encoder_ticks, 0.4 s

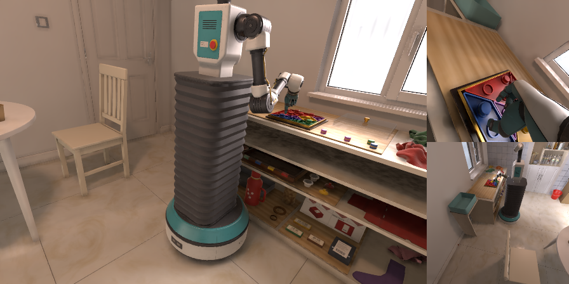R joints -3 14 119 25 -78 -17, 413 -234 873, 2 0 -100, 91 42 2, 26, tips 15 18 124, 15 75 126, 6 44 70, -10 40 61, -22 40 56. Torso joints 409. Base. Camera -940 -750 1215, 72 57 -40, 65 -76 7
2013,2202,3400,2338,1162,1860,26,15,18,124,15,75,126,6,44,70,-10,40,61,-22,40,56,409,0,0,2048

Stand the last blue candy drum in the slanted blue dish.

1992,2466,3316,2492,1322,2015,25,15,19,124,15,75,126,6,44,74,-10,40,66,-22,40,58,409,0,0,2048
